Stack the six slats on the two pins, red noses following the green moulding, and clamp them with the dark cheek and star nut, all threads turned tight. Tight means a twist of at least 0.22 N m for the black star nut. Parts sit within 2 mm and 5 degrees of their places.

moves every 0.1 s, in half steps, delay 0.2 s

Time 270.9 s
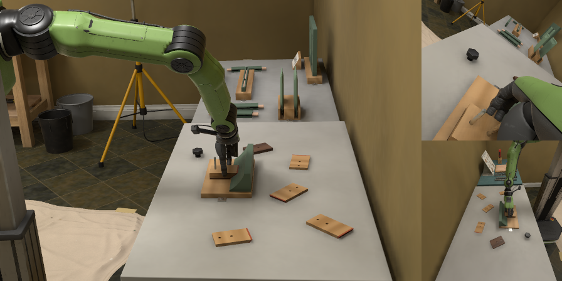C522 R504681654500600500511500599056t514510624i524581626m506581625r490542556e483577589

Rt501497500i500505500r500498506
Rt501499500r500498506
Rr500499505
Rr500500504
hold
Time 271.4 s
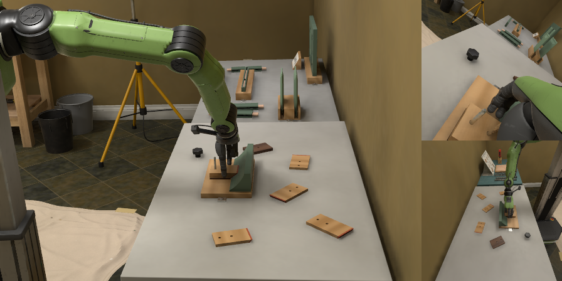C522 R504681654500600500511500599066t515506624i524587626m506587625r490540562e483577589

hold
R500496500
R500484500e500486500
R500468500e500470500
R498452499e500454504
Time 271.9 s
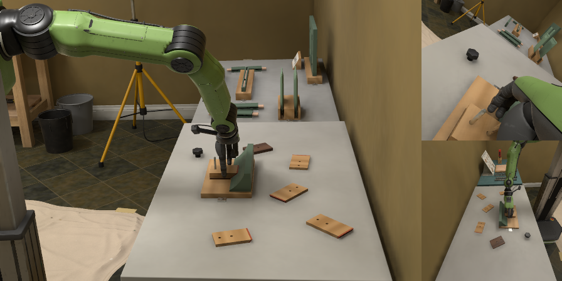C522 R504680654500600500511500599066t515506624i524587626m506587625r490540566e483576589

R498442499e501446507
R499440497e502446510
R499446497e501450503
R497450496e501456498
R495458496e498462490
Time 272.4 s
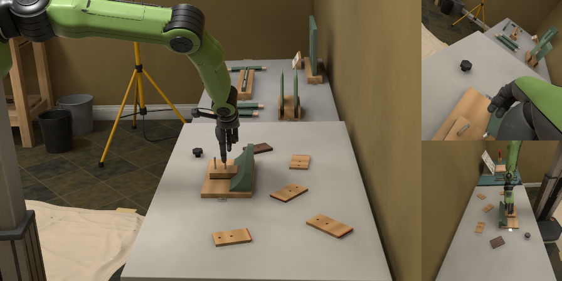C522 R504667654500600499511501599066t515506624i524587626m506587625r490540566e484563590

R497474496e498476490
hold
hold
hold
hold
